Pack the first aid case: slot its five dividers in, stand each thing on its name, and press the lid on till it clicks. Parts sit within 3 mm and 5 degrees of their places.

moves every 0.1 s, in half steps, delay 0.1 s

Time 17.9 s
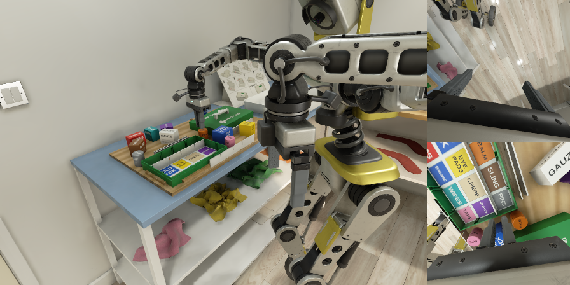C526 R473605494500600500441500581015e522537546 L523573343500600500511500401110e587519310

L501500502
hold
hold
R500498500500498500500
R506486498500488500500
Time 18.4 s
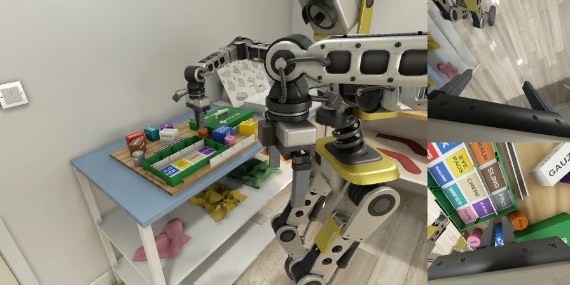C526 R473605494500600500440500580015e522537546 L523573343500600500510500401110e587520309

R512472497498472501500
R524472495497448503500
R533480491495426504503
R541490488494412502500
R542498488494406502500
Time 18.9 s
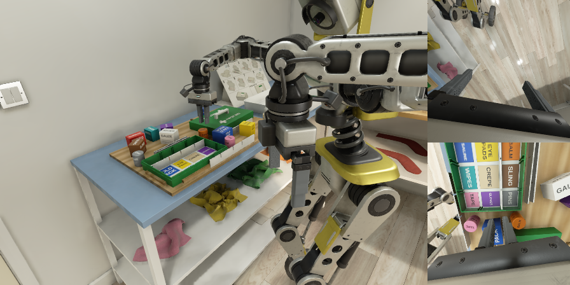C526 R480599492498600496408500540018e527536549 L523573343500600500510500401110e587520310

R545502489492404501500e520500513
R545500489491404499500e521500515
R545498489493404498500
R546500491495404498503
R546502491494404496500
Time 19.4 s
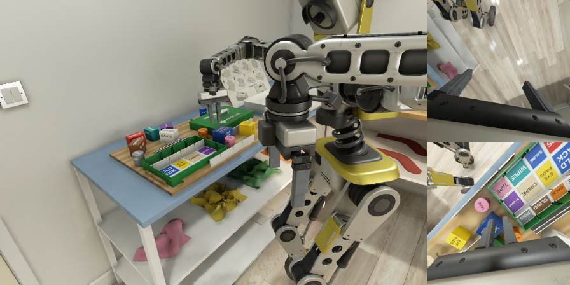C526 R492599489505599491411500454021e532538553 L523573343500600500510500401110e587520309

R546500491493404494500
R548500492495404493500e497496497
R546500492498404494500
R546500492497404493500
R545500495499404492500
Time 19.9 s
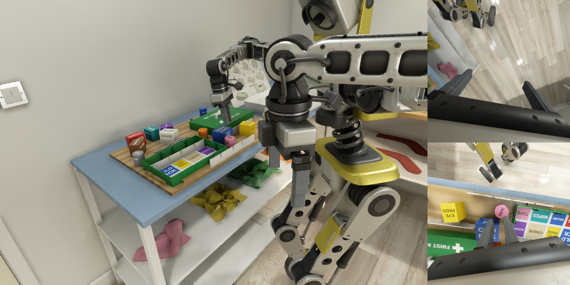C526 R505599487517599496479500402021e530538552 L523573343500600500510500401110e587520310

R543500496502404493500
R543500496502404493500e475494480
R541504495502408493500e475492480
R535512497502418495500e477496481
R525524499502440495500
